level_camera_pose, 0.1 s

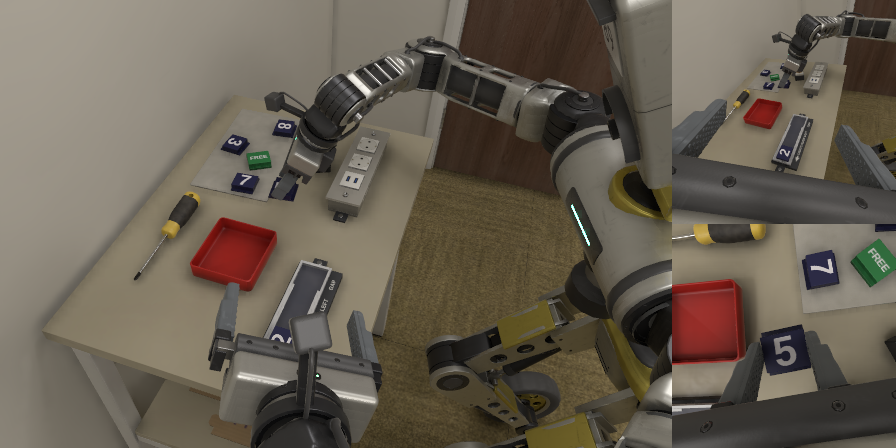R -68 658 728, -44 89 9, 18 -1 98, 43. L -22 431 297, -8 32 95, 95 30 -2, 110. Base. Camera 745, 3 72 69, 100 -4 0
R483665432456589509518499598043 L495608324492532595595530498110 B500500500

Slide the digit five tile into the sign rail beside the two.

R487665420457589512524499597031
